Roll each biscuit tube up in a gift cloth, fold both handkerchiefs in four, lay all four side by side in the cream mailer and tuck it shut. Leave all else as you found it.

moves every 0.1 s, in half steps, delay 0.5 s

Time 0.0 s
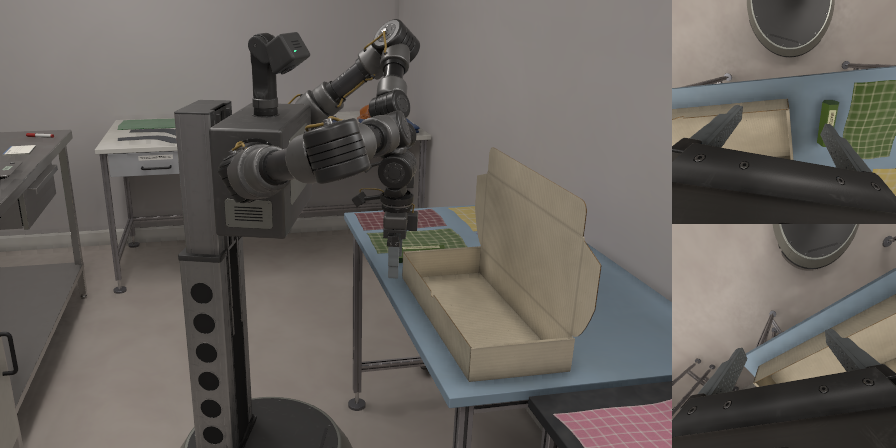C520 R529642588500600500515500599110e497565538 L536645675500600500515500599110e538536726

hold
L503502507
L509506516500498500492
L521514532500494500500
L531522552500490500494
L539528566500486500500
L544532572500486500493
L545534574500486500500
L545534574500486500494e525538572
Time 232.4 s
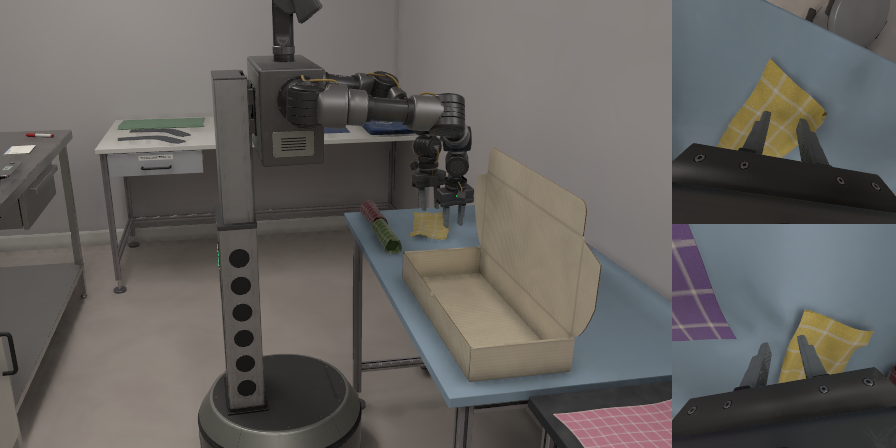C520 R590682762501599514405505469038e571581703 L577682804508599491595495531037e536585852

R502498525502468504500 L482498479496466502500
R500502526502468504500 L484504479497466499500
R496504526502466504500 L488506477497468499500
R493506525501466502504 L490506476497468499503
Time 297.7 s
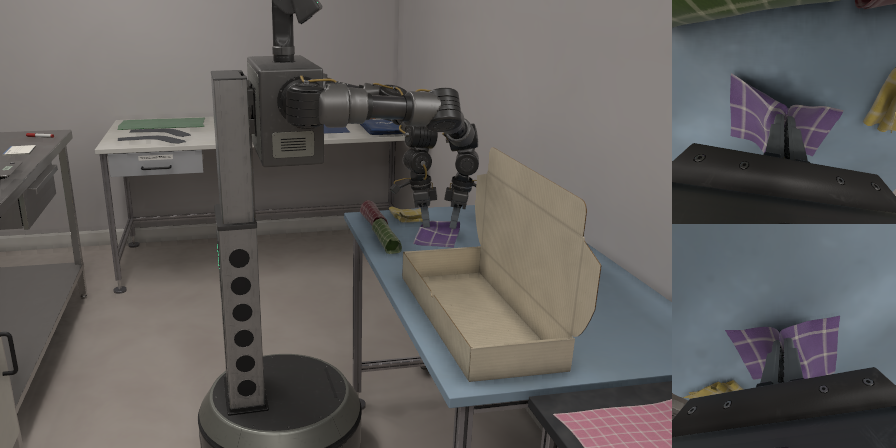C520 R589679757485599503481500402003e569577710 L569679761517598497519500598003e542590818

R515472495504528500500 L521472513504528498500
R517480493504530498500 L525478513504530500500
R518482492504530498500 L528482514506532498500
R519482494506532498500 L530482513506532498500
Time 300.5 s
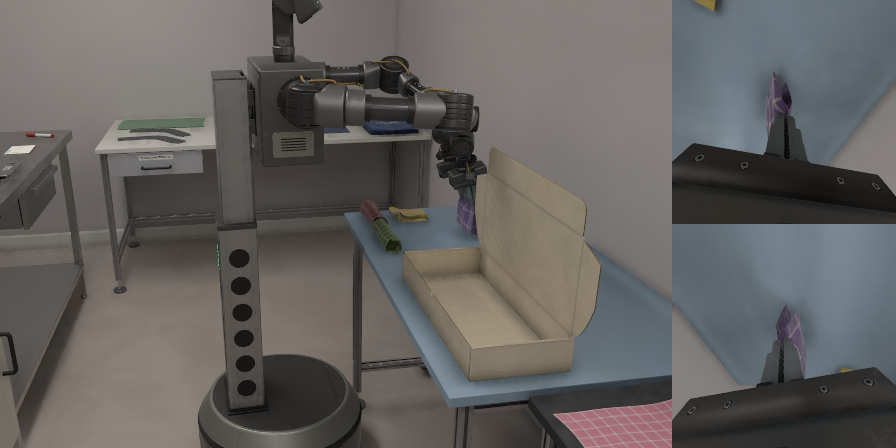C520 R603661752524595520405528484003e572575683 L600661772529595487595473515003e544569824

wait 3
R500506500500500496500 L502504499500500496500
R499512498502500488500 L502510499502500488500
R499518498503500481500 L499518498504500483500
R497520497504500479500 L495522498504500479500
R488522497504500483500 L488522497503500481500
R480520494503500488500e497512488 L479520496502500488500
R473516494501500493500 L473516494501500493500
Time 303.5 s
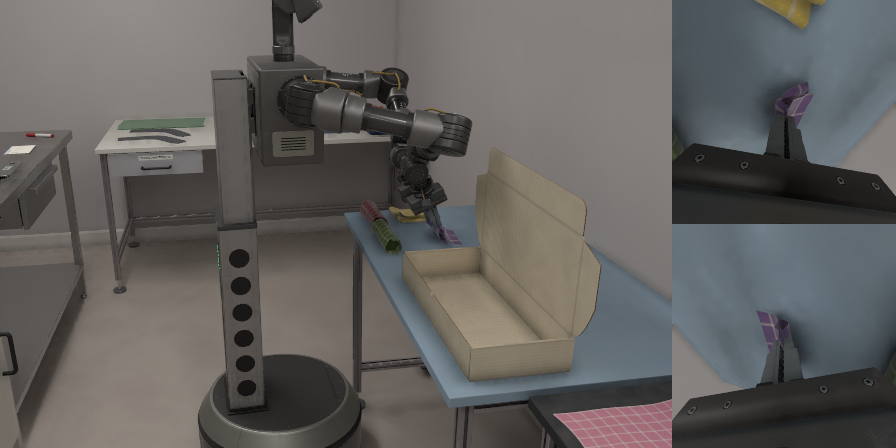C520 R574677746539590522411542485003e569590677 L571677766544589489590458515003e543580826

R481516497 L481516497
L490508498
L496504500
R500500500
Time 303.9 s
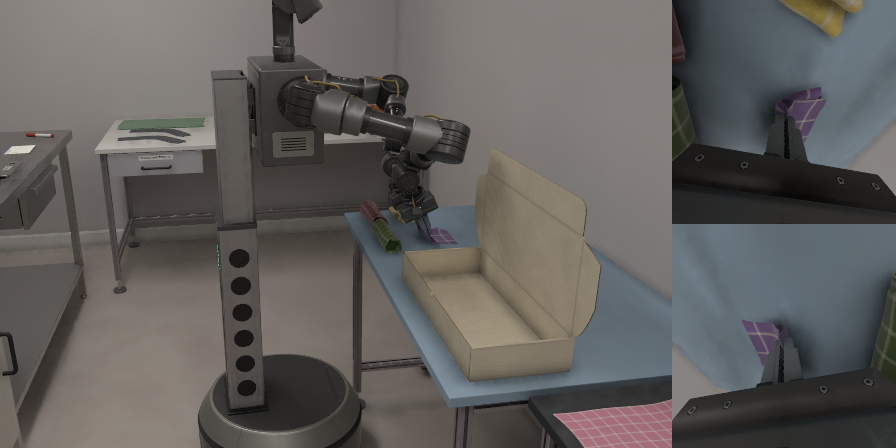C520 R567683745538590522410541485003e569595679 L564684765543590490590459515003e543586823

hold
hold
hold
R497498499500500504510 L497498499500500504510
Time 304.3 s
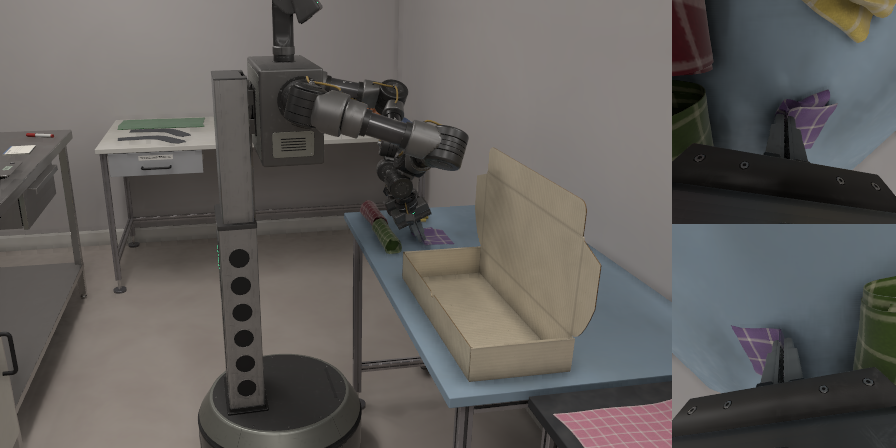C520 R563687744538590522410541485003e568598679 L560687764542590489590460515003e542589822

R493498499498500510513 L493498499499500507513
R488494497497500512500 L488496498498500512500
R484494498496502515506 L484494498498500516517
R483492496496502517500 L482490499499500518500
R482490495496500517504 L480490500499500518505
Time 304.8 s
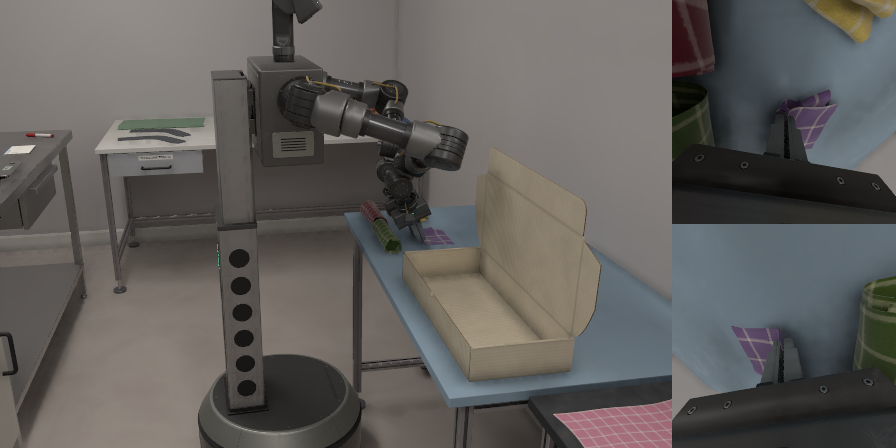C520 R563687744536590522410540485003e568598679 L559687764541590489591461515003e542589822

R482486495495500518500 L481486502499500518500e502482504
R484484494494500516503 L482484503499498518500e502478506
R488476497491502515500 L486476513501498517500
R492470497491502515500 L489470520503498516504
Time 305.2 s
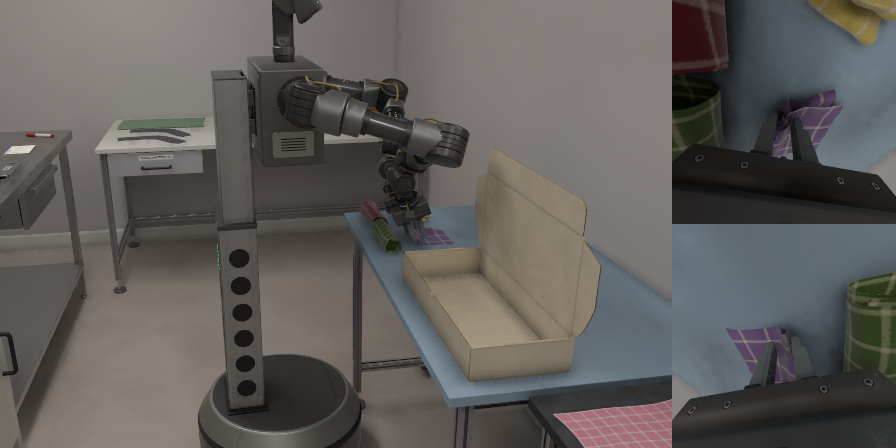C520 R560686744527594520406531485022e568596679 L557686764532594488594470515021e543588824

R494466501490502513500 L491466530505500515500
R495470504492500512503 L490470537505500515500
R496478511493500509500 L488478553505500511500
R499488518495500509500 L488488568504500509500
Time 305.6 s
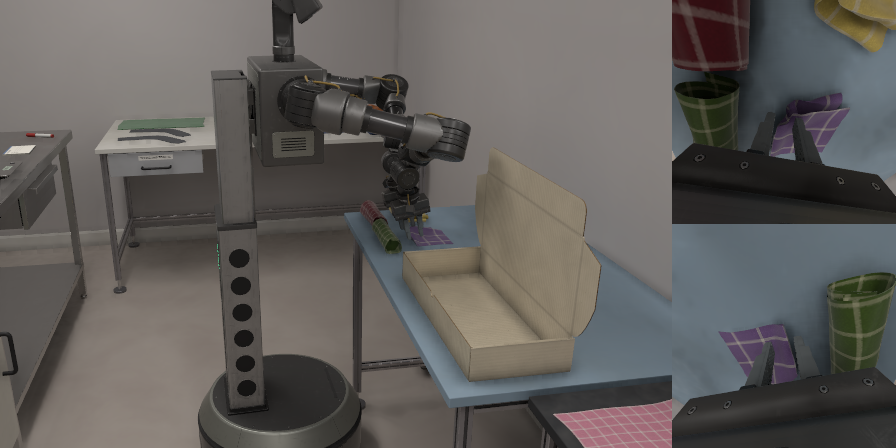C520 R557683742518597516403521484029e569593680 L553683764522597488597480516026e543585825

R499494522496500506500 L489494581503500507500
R498496525496500506500 L488496584501500508504e483484571
R498496525496500506500 L488498584501500508500
R498496525496500506504 L487496582503500507505
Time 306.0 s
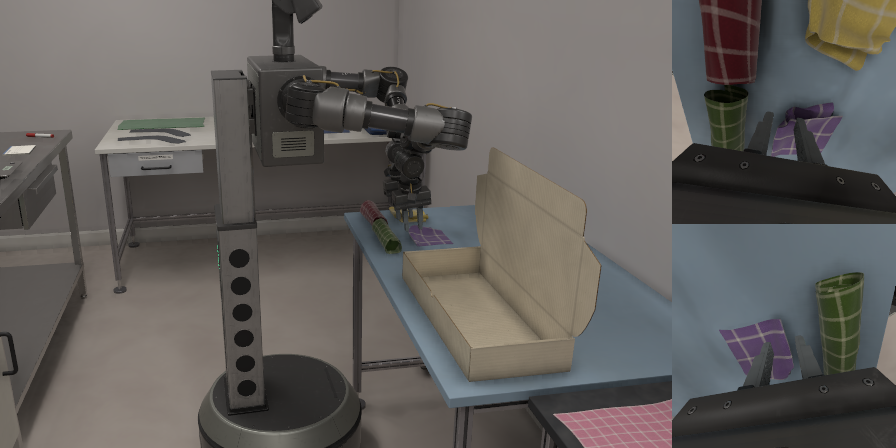C520 R556677743509599511402511484032e571586683 L551677770512599491598490516030e543579829

R500496524498500505500 L487496582502500506500
R499496522498500505500 L488496577501500506500
R499496518498500505500 L489498566501500506500
R498498516497500503500 L494498551502500506500
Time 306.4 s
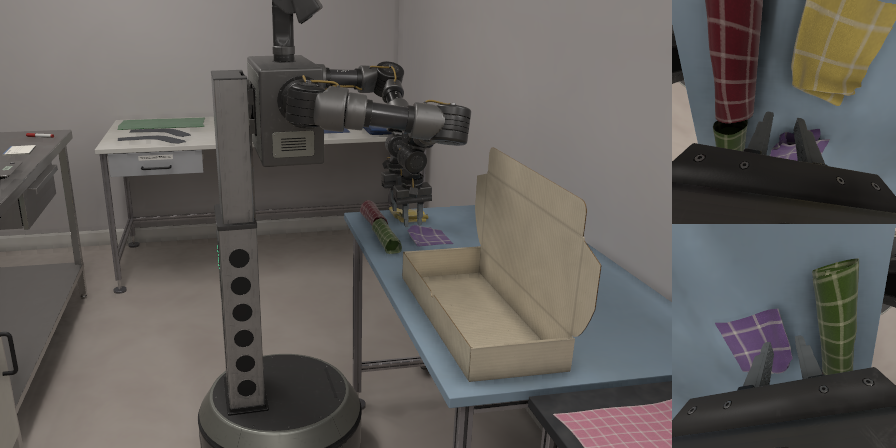C520 R556676747505600508401506484032e571585688 L549676786507600493599495516030e541576842

L497498528
hold
L500500500
Le504494494
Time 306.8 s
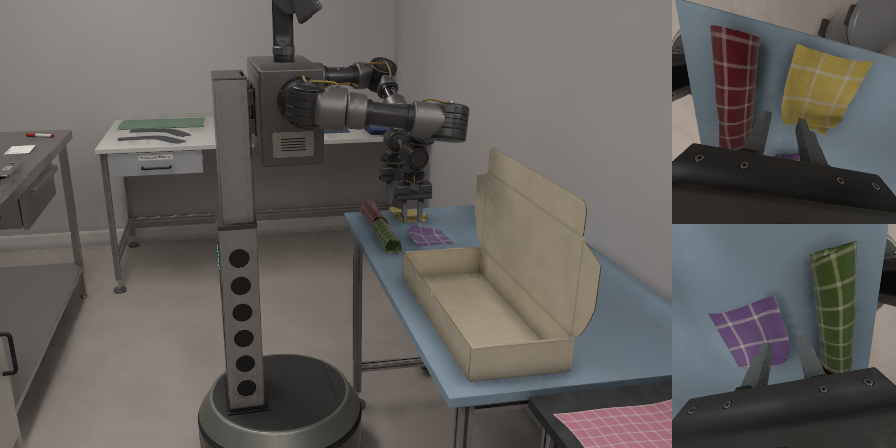C520 R555675752501600506401502484036e571584693 L547675802502600494599499516035e535574856

hold
hold
hold
R503510501 L500510500499500498500
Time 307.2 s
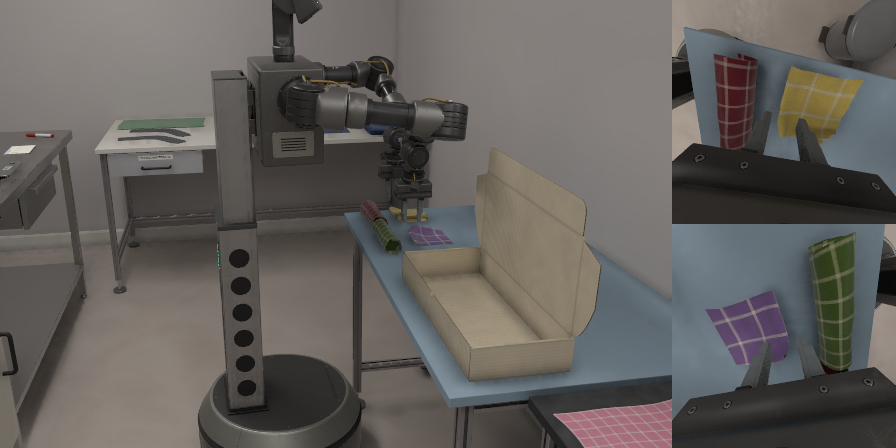C520 R555675753499600505401500484036e571584696 L546675808500600495599500516035e533573861

R505522502501500497497 L503520501501500497497
R506534504502500495500e496518506 L503530503500498496500
R507538506501500493500 L505536502502500495500
R507538506 L505540502501500493500
R506534504500500496500 L504536500
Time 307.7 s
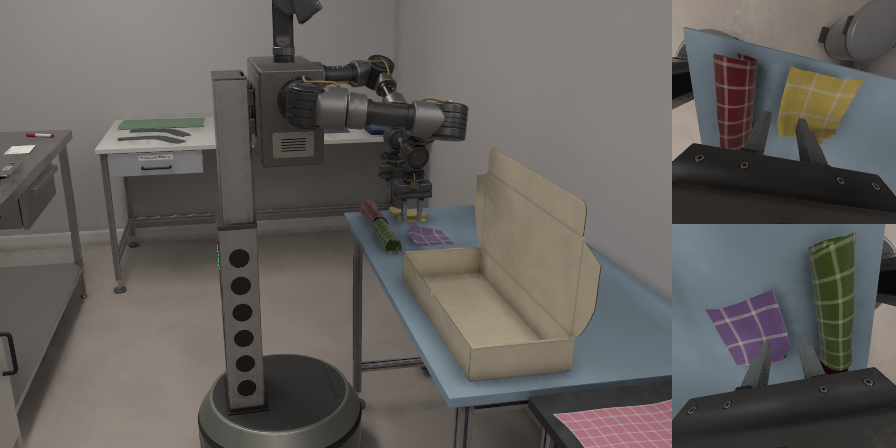C520 R555675753500600505401500484036e571585696 L547675807501600495599500516035e533573861

R503528501 L503528501
R500522500 L503520501
R500516500 L500516500499500498500
R500514500 L497514499
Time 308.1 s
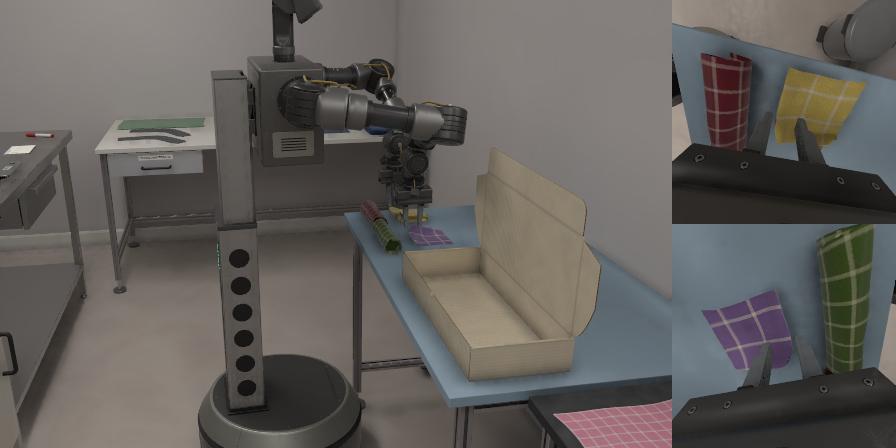C520 R557681754502600505401503484033e570588697 L547680808503600495599498516032e533577860

R500510500 L498512501
R500510500 L500508500
R500508500 L500506500
R500506500 L500506500
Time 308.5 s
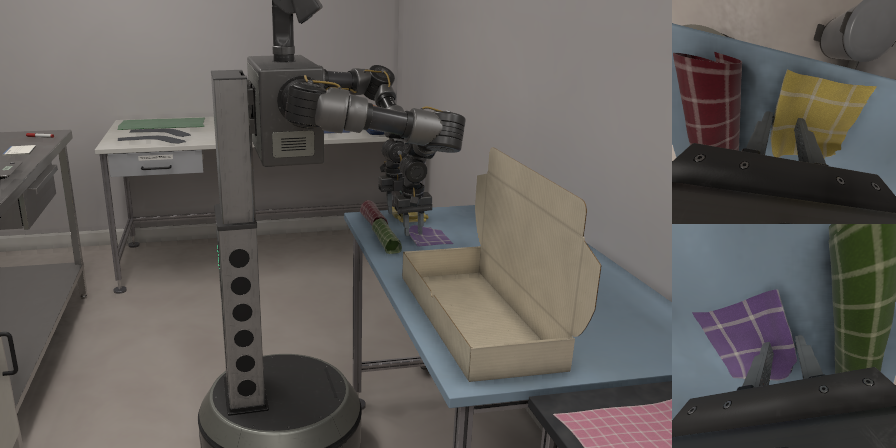C520 R557687755504600506401505484033e569592698 L548687808505600496599496516032e533582860

hold
R500500500500500500496 L500500500500500500496
L502500499
R504502500 L504500500
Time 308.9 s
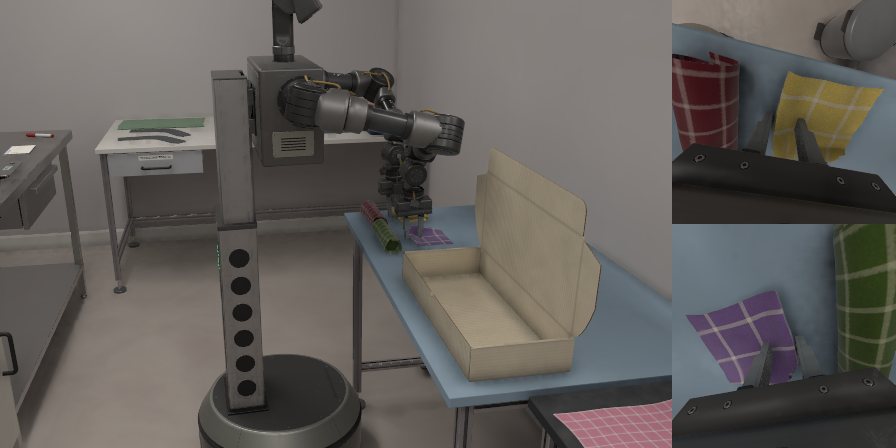C520 R558689754504600505401505484033e569594698 L548689808506600495599495516032e533584860

R504502500500500500496 L504500500500500500496
R504500500 L505500502
R504500500500500500496 L504500500500500500496
R507502501 L504500500
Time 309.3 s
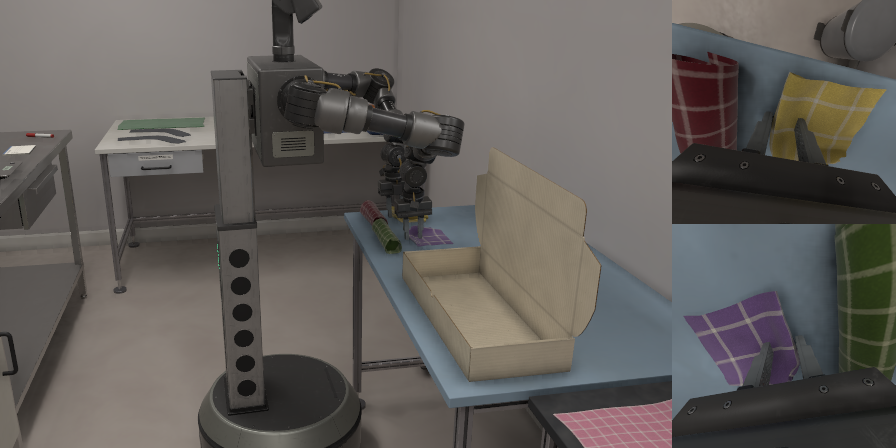C520 R557690755504600506401505484033e569594698 L548690808506600495599495516032e533584860

R505502502500500500496 L504500500500500500496
R504502500 L505500502
R502502499500500500497
hold
